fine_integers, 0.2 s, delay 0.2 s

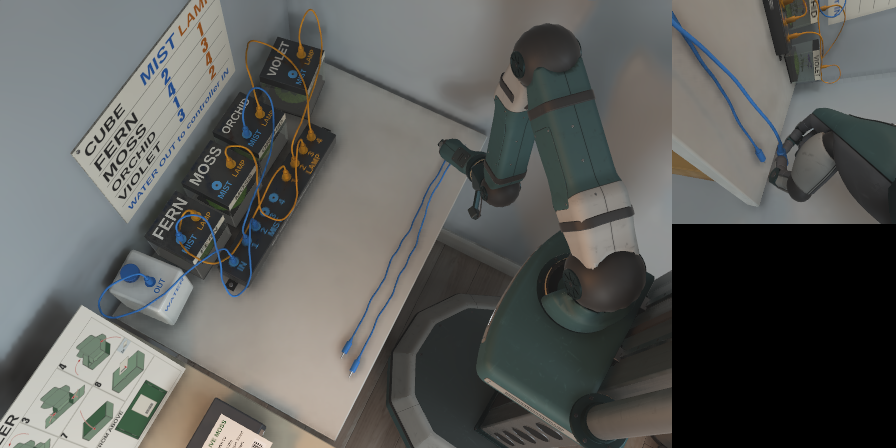R 388 -279 61, 5 -61 -79, 100 -3 9, 1, tips 18 34 106, 18 57 109, 7 43 64. Base. Camera 253 470 1361, 19 -31 -93, -83 -56 2
38780,-27868,6128,18727,17564,-5444,119,1800,3423,10639,1822,5746,10883,662,4338,6386,0,0,0

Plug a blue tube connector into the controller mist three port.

42697,-22781,13741,20520,17049,-2290,0,1922,4716,9936,2096,4489,10070,661,4483,6240,2,1,-1
